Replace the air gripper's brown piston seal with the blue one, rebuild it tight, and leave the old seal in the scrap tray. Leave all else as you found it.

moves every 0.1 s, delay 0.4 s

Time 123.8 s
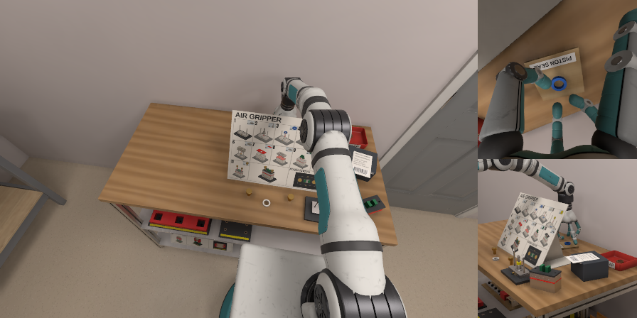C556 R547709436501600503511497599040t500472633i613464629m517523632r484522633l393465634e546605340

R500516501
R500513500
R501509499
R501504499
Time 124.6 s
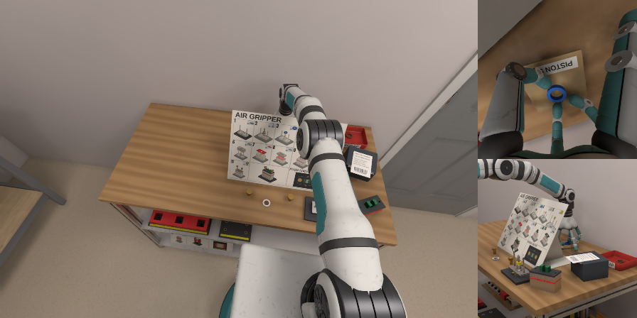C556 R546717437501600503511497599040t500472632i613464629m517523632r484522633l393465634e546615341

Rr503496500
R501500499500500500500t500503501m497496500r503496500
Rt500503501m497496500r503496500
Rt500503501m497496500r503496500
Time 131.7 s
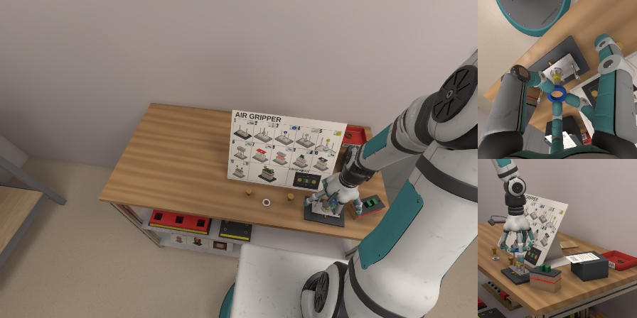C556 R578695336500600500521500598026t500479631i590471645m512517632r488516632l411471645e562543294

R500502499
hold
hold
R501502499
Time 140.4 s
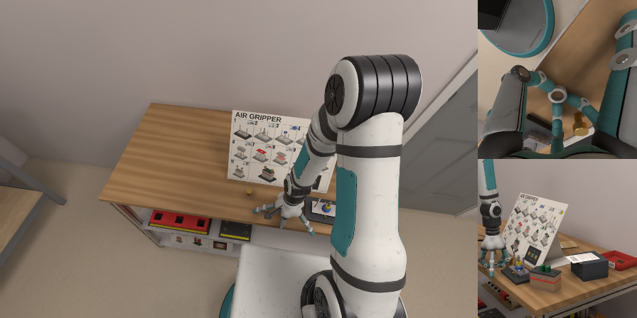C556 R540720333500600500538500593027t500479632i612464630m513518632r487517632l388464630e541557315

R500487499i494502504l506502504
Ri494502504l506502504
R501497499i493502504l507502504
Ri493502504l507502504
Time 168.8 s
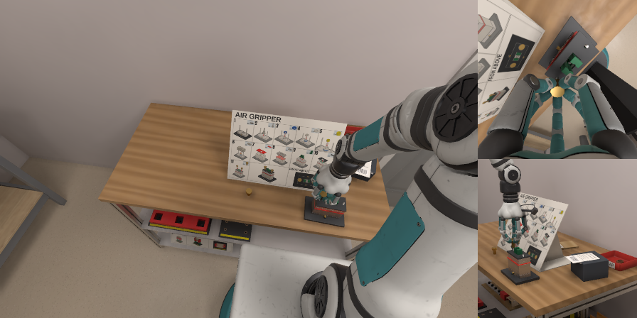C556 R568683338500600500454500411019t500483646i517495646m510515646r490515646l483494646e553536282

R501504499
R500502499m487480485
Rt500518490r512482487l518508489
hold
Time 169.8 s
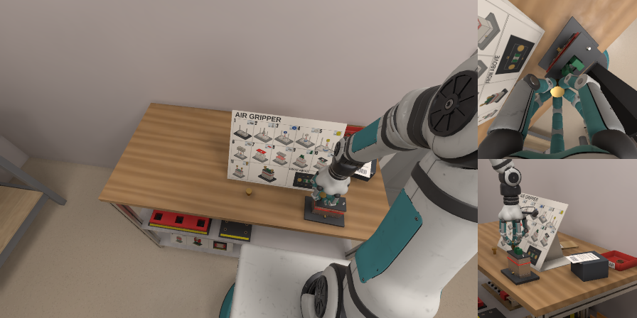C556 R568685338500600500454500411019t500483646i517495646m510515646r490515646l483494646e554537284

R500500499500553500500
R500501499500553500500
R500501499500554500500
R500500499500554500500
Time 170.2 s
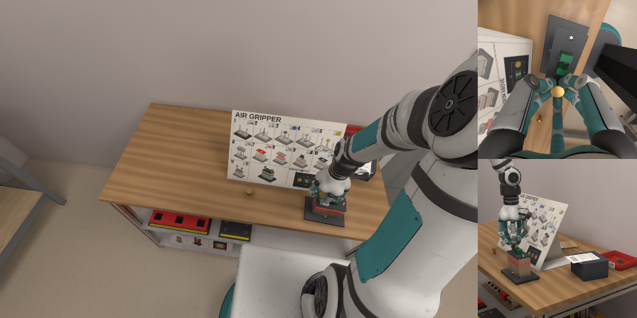C556 R568685338500600500411500454019t500483647i517494646m510514646r490515646l483495646e554537285

R500501499500553500500
R500501499500553500500
R500500499500554500500i485506491m488482487r510484489l515506491
R501500499500554500500
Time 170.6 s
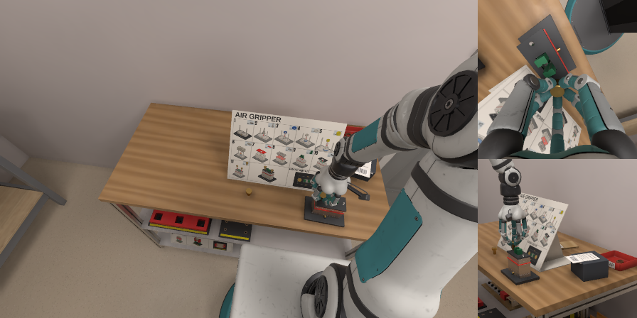C556 R568685338500600500402500521019t500483647i517494646m510515646r490515646l483495646e554537285

R501501499500553500500
R500501499500553500500
R501500499500554500500
R501500499500554500500
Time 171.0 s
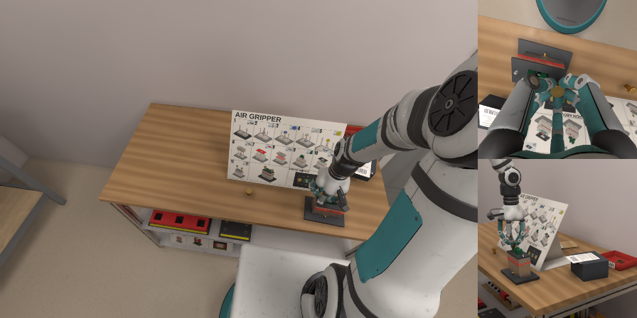C556 R568685338500600500446500584019t500483646i517494646m510515646r490515646l483495646e554537285

R501501499500553500500
R501501499501553500500
R501500499501554500500
R501500499500554500500
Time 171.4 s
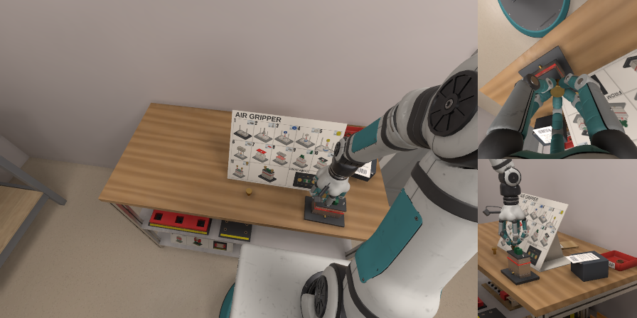C556 R568685338500600500523500597020t500483646i517494646m510515646r490515646l483495646e554537285

R501501499500553500500
R501500499500553500500
R501500499500553500500
R501501499500554500500
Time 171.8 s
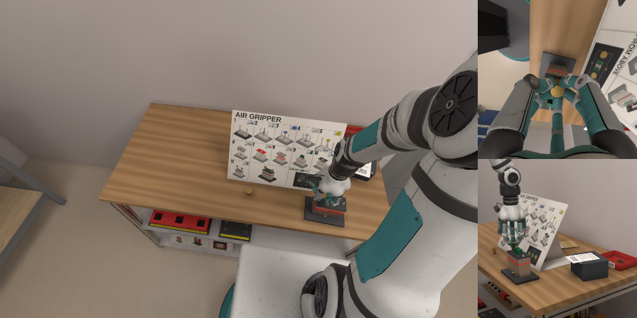C556 R568685338500600500590500543020t500483646i517494646m510515646r490515646l483495646e554537284

R501500499500554500500i486506492m487482487
R501500498500553500500
R501501498500553500500
R501500498500553500500
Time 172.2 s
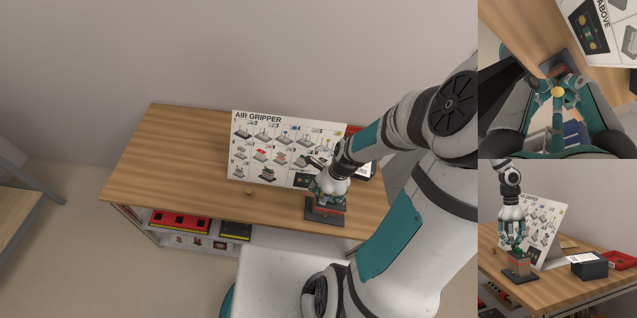C556 R568685338500600500597500476020t500483646i517494646m510515646r490515646l483495646e554537285

R501500498500554500500
R501501498500544500500
R500500498500523500500
hold
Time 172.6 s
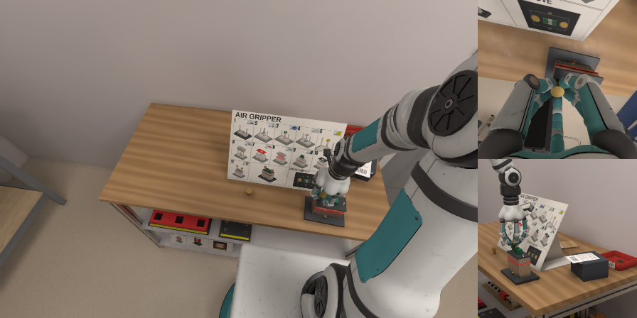C556 R568685338500600500551500414020t500483646i517495646m510515646r490515646l483495646e554537285

Rt500518489m487481486l514506492
hold
R501501498500499500500t500510495i492504496m492489493r506491495l508504496
R501501498500498500500t500501500i499500500m499499500r501499500l501500500
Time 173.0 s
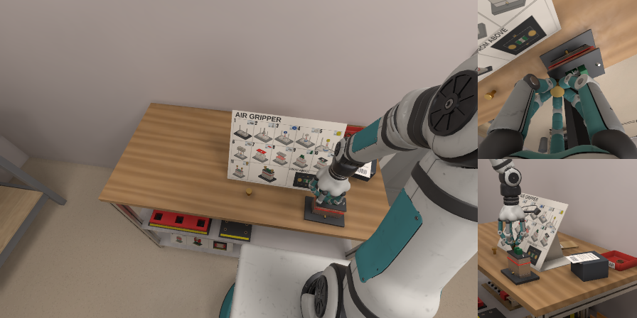C556 R568685338500600500494500400020t500483646i517495646m510515646r489515646l483494646e554537285

R500500498500497500500t500499500i501500500m501500500r500501500l499500500
R500501498500497500500m501500500
R501501499500492500500t500500499i501500499m500500499r500501499l499500499
R501501499500482500500t500499499m500501499r499501499
R500500499500469500500t500496500i504499500m503503500r497503500l496499500
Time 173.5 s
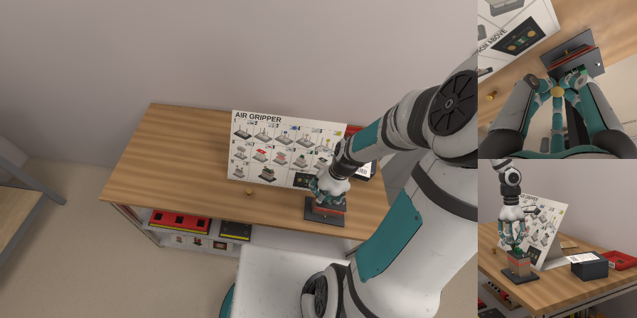C556 R569685338500600500495500400022t500482647i518494647m510516647r489516647l482494646e554537285

R500499499500457500500t500496500m503504500r497503500l496499500
R501499499500450500500t500497500i502499500m502503500r499502500l497500500
R501499499500448501500i501499500m501501500r500501500l499500500
R501499499500447501500
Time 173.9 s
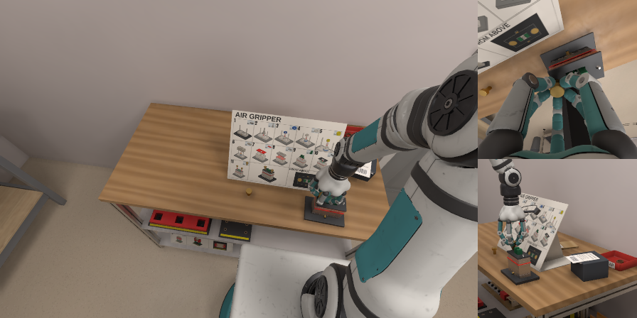C556 R568686338500600500514500401025t500480647i519494646m511517646r488517646l480493646e554538285

R501499499501447500500
R500500499501447500500
R500500499500447500500
R501499499500447500500r499500500
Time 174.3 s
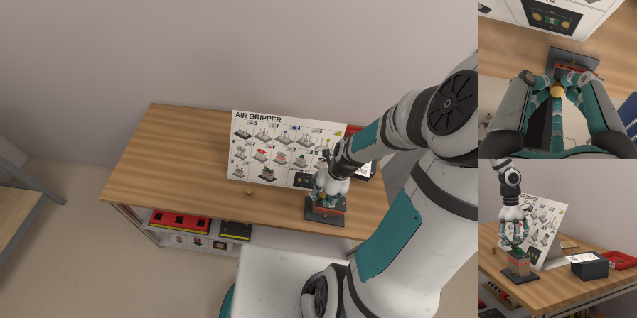C556 R568686338500600499570500428031t500476647i522493646m513520646r486519646l477493646e554537285

R501499499500447500500
R500499499500447500500
R500500499500447500500
R501500499500447500500
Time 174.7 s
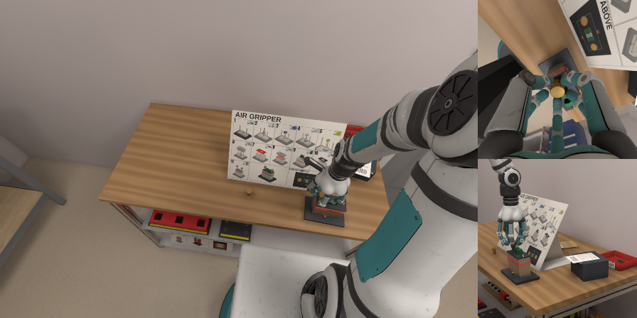C556 R568686338500600500600500499032t500476647i522493646m514520646r486519646l477493646e554537285

R501499499500448500500
R501499499500448500500
R500499499500447500500
R500500499500447500500
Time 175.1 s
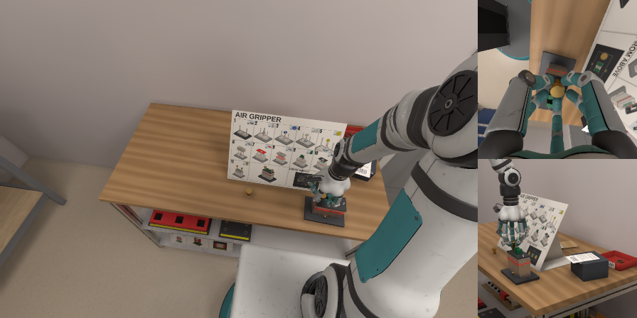C556 R568686338500600500571500570032t500476647i522493646m514520646r486519646l477493646e554537285

R500499499500447500500
R501499499500447500500
R501499499500447500500
R501500499500447500500
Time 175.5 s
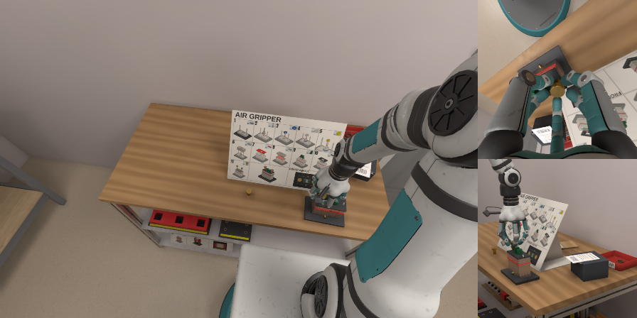C556 R568686338500600500501500600032t500476647i522493646m514520646r486519646l477493646e554537285

R500500499500447500500
R500499499500447500500
R501499499500447500500
R501499499500447500500
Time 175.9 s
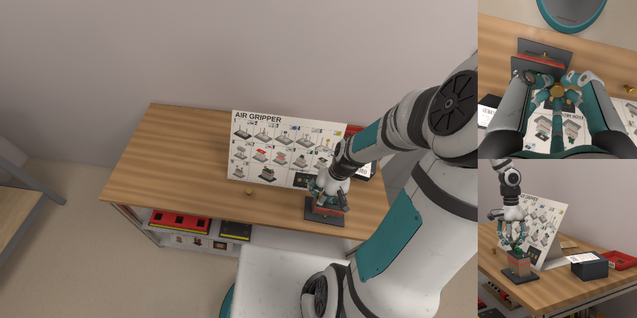C556 R568686338500600500430500571032t500476647i522493646m514520646r486519646l477493646e554537285

R501500498500447500500
R500499499501448500500
R500499499501448500500
R500499499500448500500
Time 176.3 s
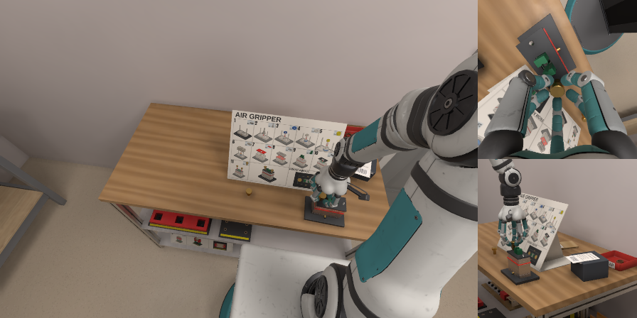C556 R568686338500600500400500500032t500476647i522493646m514520646r486519646l477493646e554537285

R501500499500464500500
R501500499
R501499498500498500500
hold
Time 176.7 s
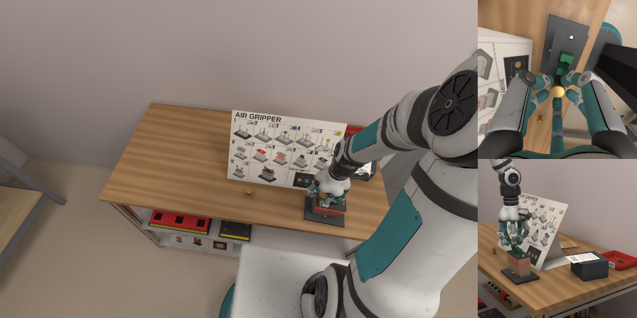C556 R568686338500600500429500430032t500476647i522493646m514520646r486519646l477493646e554537285

Rt500501500
R500500499500501500500t500504500i496501500m498497500r502497500l503501500
R500500499500502500500t500505500m498496500r503497500
R501499500500503500500t500505500m498496500l504501500
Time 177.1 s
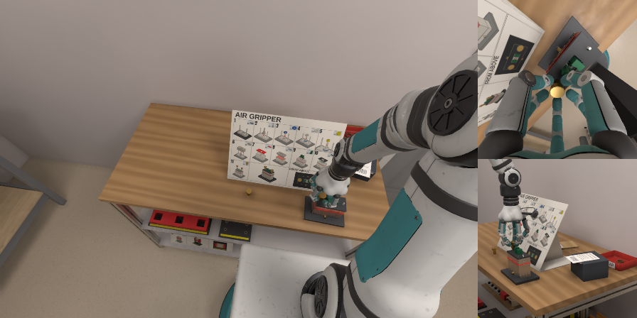C556 R568686338500600500454500411032t500476647i522493646m514520646r486519646l477493646e554537285

R501499499500503500500i496502500m497496500r503497500l504501500
R500499499500511500500t500499499i496502500m497496500r502496500
R500499499501522500500t500499500i496502500m500501500r503496500l499500500
R501500499501535500500t500506497i494502496m496495496r503496497l505502497
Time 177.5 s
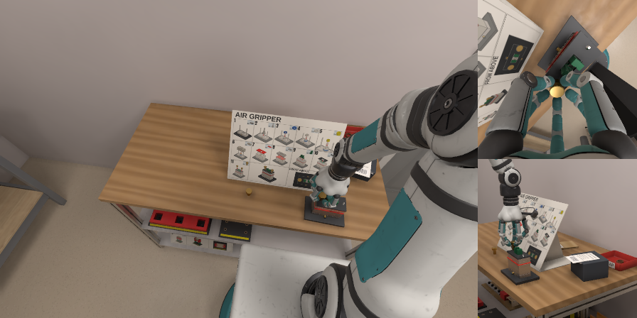C556 R568686338500600500453500412027t500479647i520493646m513518647r487518646l479493646e554537285

R501500499500546500500t500512495i487505492m491489492r507490492l513504493
R500500499500551500500t500514493i483506489m489485489r510485489l518505490
R500499499500553500500t500514493i482507489m488484489r511484489l518505490
R500499499500553500500
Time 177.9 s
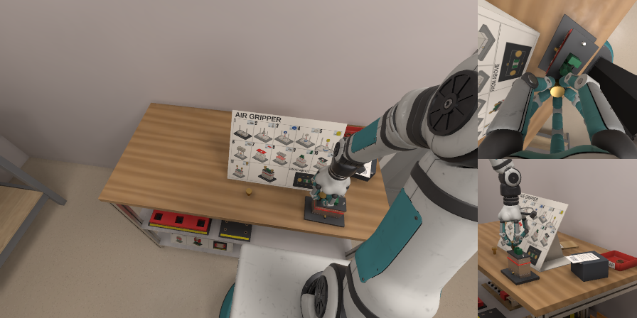C556 R568686338500600500438500421023t500480647i518494648m512515647r489516647l481494647e554537285

R500499499500553500500
R500499499500553500500r510484489
R500499499500553500500
R501499499501553500500
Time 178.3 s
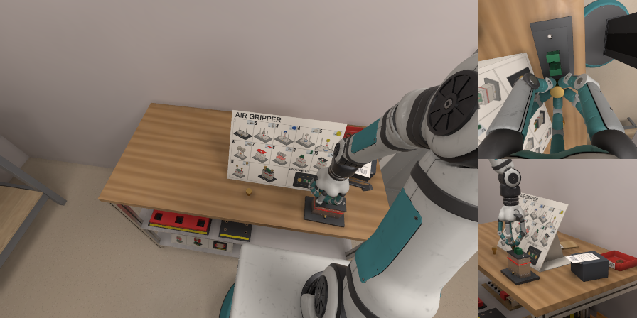C556 R568686338500600500402500482020t500483646i517493646m511514646r490515646l482495645e554537285

R501499499501553500500
R501499499500553501500
R501499499500553501500i484508489l517505490
R501499499500553500500
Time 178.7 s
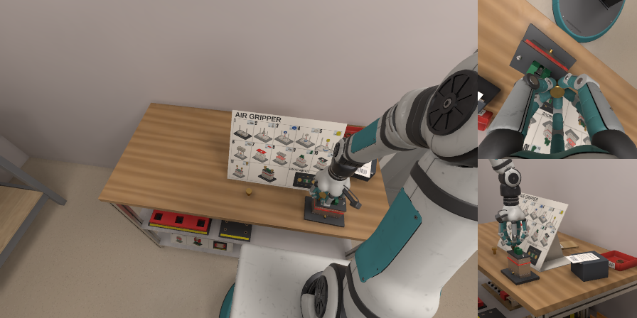C556 R568686338500600499418501557020t500483646i516493646m511514646r490515646l482495645e554538285

R501499499500553500500
R501499499500553500500
R501499499500553500500
R501499499500553500500
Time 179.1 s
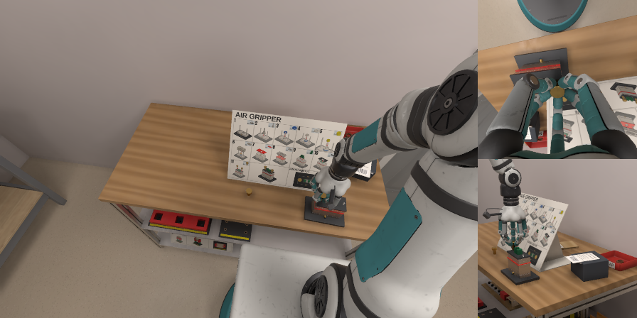C556 R568686338500600500492500600020t500483646i517494646m511515646r490516646l483495645e554538285

R501499499501553500500
R501499499500553499500
R501499499500553500500
R501499499500553500500t500514492i484509490r509484490l517506490
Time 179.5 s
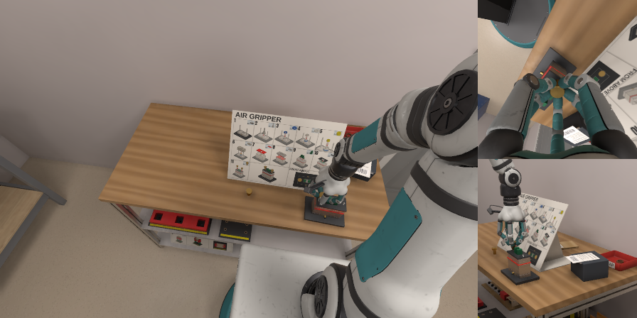C556 R568686338500600499557501582020t500483646i517494646m511515646r490516646l483495645e554538285

R501499498500553500500
R501499498500553500500
R501499498500553500500
R501499498500553500500
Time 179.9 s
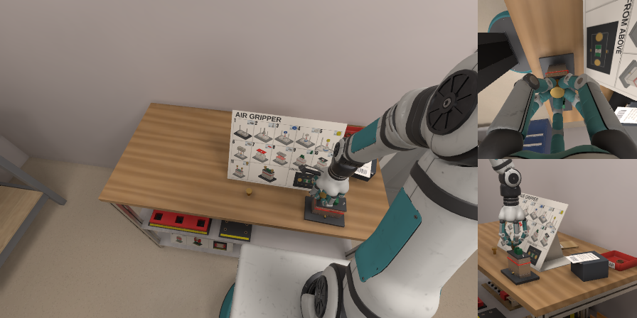C556 R568686338500600500600500508020t500483646i517494646m511515646r490515646l483495645e554538285

R501499498500552500500
R501499498500552500500
R501499498500553500500
R500499498500547500500
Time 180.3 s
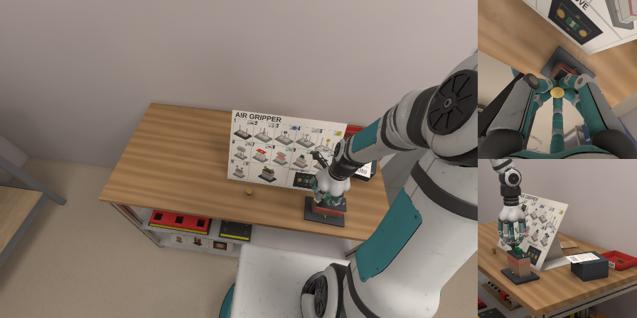C556 R568686338500600500582500443020t500483646i517494646m511515646r490516646l483495645e554538285

R500499498500527500500
hold
hold
Rt500513493i486508491m490486490r508486491l515506491
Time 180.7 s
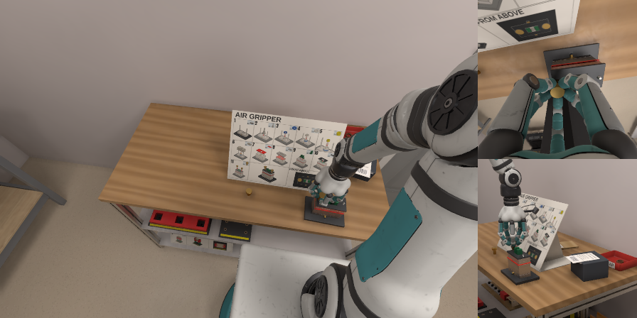C556 R568686338500600500509500400020t500483646i517494646m510515646r490516646l482495645e554538285

R500499498500498500500t500506497i494504496m495493496r504493496l507503496
R500499498500496500500t500499500i500500501m500500501r500500501l500500501
R500499498500494500500i501500500m500501500r500501500l499500500
R500499498499486500500r500501500
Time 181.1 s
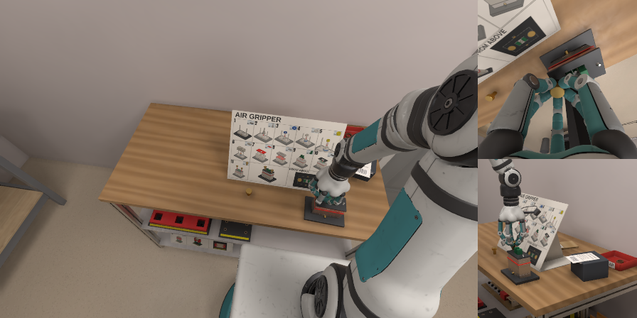C556 R568686338500600500494500400020t500483646i517494646m511515646r490515646l483495645e554538285

R500500499500476500500t500500499i500500499m501500499r500501499l499500499
R500500499500462500500t500499499i501500499m502501499r499502499l499500499
R501499499500452500500t500497499i503499499m503502499r498502499l497499499
R501499499500448500500m502502500r498502500l498500500
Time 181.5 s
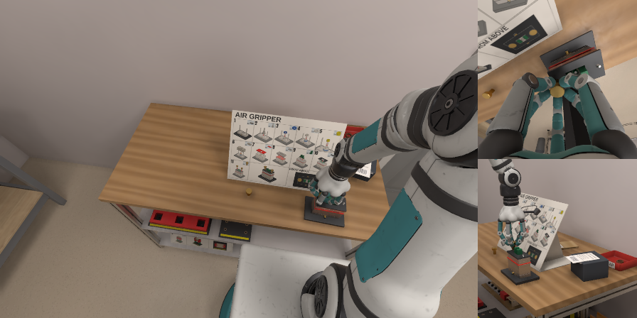C556 R568686338500600500501500400023t500481647i519494647m511516647r489517647l481494646e554537285

R501499499500447500500i502499500r499501500l499500500
R500499499500447500500t500499501r499501501l500500501
R500499499500447500500t500499501l499499501
R501499499500447501500t500499501i501500501
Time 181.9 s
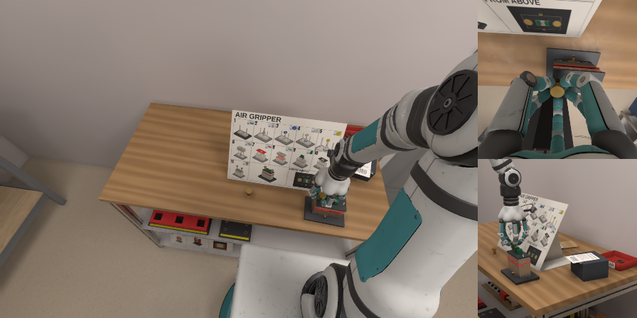C556 R568686338500600500556500417027t500479646i520494646m513517645r488518645l479494645e554538285

R501499499500447501500m500501501
R501500499500448500500r499500500
R500500499500448500500
R500499499500447500500
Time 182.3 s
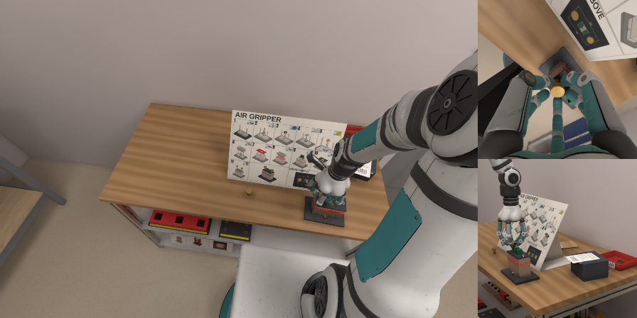C556 R568686338500600500598499482030t500477646i522493646m514518646r487519646l478493646e554537285

R501499499500447500500
R501499499500447500500
R500500499500447501500
R500499499500447501500
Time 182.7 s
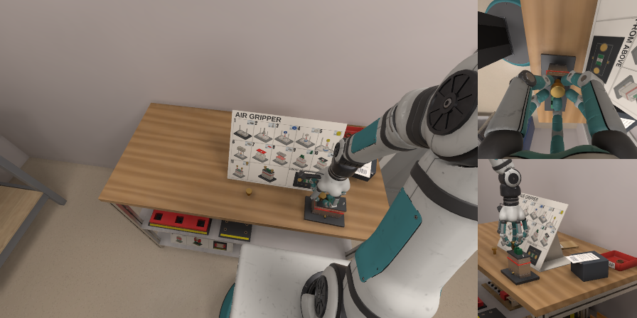C556 R568686338500600500583500556032t500477647i523493647m514519647r486519646l478493646e554538285

R501499499500447500500
R501499499500447500500
R500500499500447500500
R500500499500447500500
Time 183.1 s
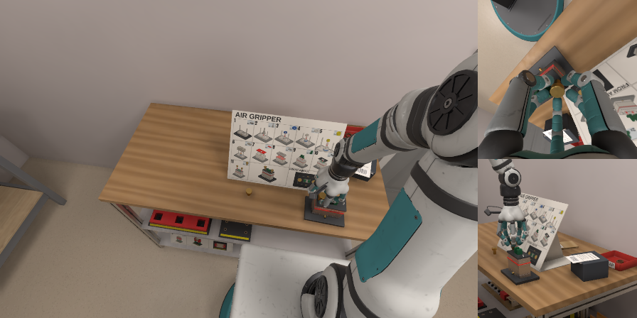C556 R568686338500600500518500598032t500477647i523493647m514519647r486519646l478493646e554538285

R501499499500447500500
R501499499500448500500
R501499499501448500500
R500499499500447500500
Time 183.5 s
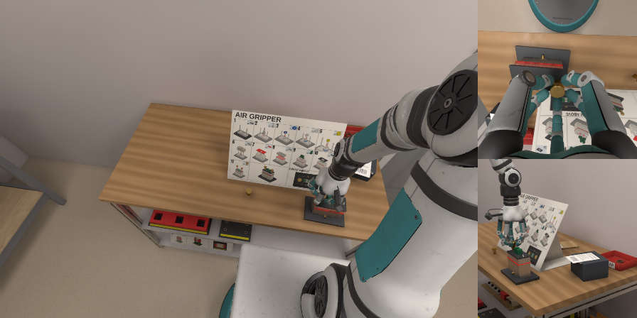C556 R568686338500600500435500576032t500477647i523493647m514519647r486519646l478493646e554538285

R500499499500447500500
R500500499500447500500
R501500499500447500500
R501499499500447500500
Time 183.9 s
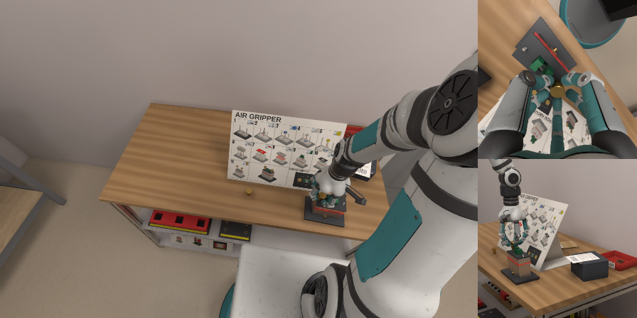C556 R568686338500600500402500519032t500477647i523493647m514519647r486519646l478493646e554538285

R501499499500447500500
R501499498500457500500
R500499498500478501500
R500499499
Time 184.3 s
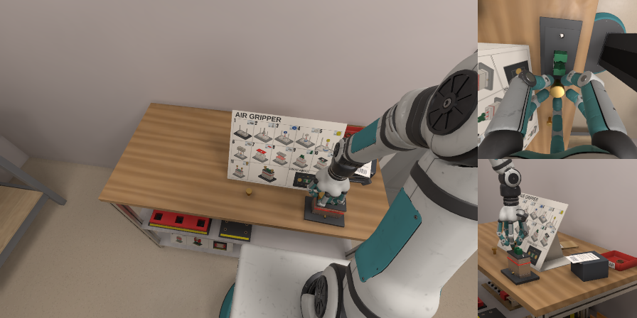C556 R568686338500600500418500443032t500477647i523493647m514519647r486519646l478493646e554538285

hold
R501500499500500500500
Rt500503500i497501500m498497499r502498500l502501500
R501499499501502500500t500505500i495501500m497495499r503496500l504501500
